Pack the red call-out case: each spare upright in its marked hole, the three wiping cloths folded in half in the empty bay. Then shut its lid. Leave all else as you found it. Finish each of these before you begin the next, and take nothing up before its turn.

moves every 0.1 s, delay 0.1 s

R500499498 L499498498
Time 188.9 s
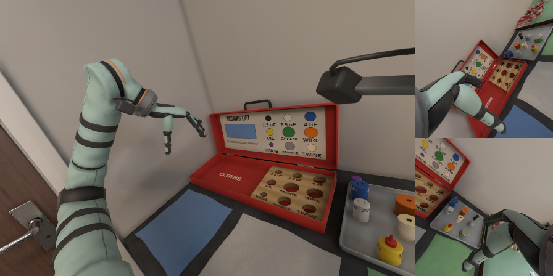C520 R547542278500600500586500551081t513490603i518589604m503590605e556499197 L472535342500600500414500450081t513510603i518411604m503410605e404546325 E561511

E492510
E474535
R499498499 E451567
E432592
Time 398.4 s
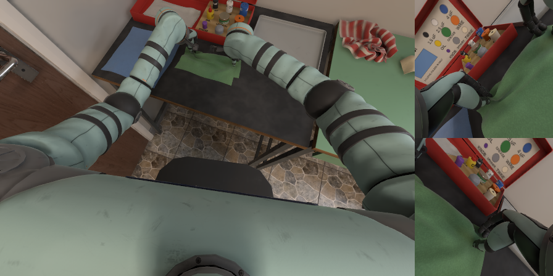C572 R524635371500600500536500593014t512525605i518553605m504552606e563582292 L480634383500600500463500407000t510462603i519457606m504447604e437598297 E508566

R502502501t500503499m500494500
Rt501504499m500498499
R501501499500501500500t502515495i499493498m500496498
Rt503526489i499486495m500493496
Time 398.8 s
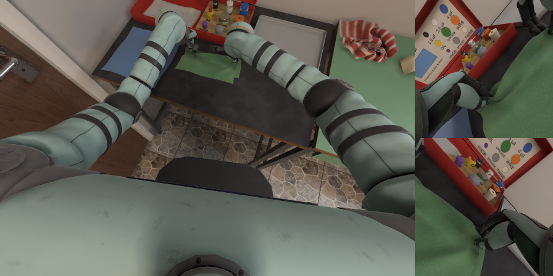C572 R524635372500600500536500593008t512529605i518551605m504548605e563581292 L480634383500600500463500407000t510462603i519457606m504447604e437598297 E508566

Rt505532483i499482492m500490495
hold
hold
Ri499483492m501493496
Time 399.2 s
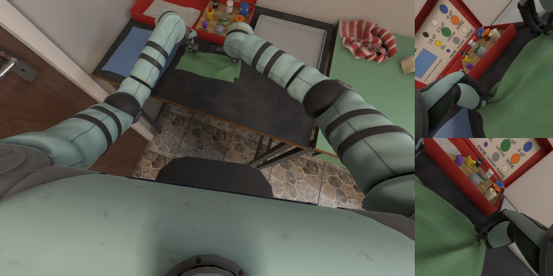C572 R524635371500600500537500593000t514537603i517547604m503544603e563582292 L480634383500600500463500407000t510462603i519457606m504447604e437598297 E508566

Rt503527484
hold
Rt503527484
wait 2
R501498499 L501497499
R501496499 L501495499
R501493499 L500493499
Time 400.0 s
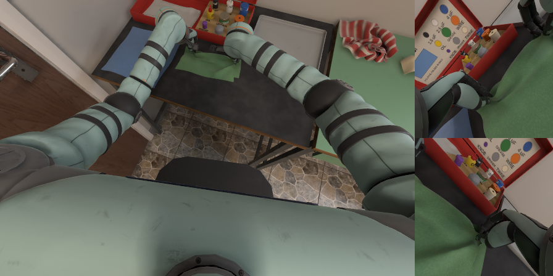C572 R524635371500600500537500593000t514538603i519547604m503542603e563582291 L480633383500600500463500407000t510462603i519457606m504447604e437598297 E508566

R500490498m501494497 L500491499
R499488497 L500488498
R499486496 L500487498
R499485496 L500486498
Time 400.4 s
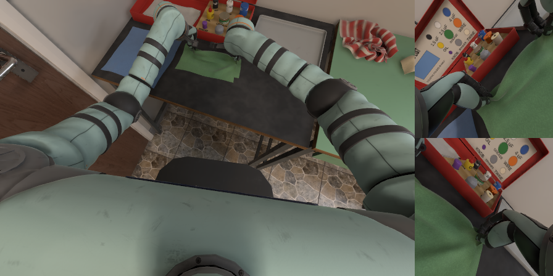C573 R524631371500600500537500593000t514538603i519547604m503542603e564581291 L480629383500600500463500407000t510462603i519457606m504447604e437598297 E508566

R499484496m501494497 L500484498
R499483495 L500484497
R499483494 L500484497
R498483494 L500484497
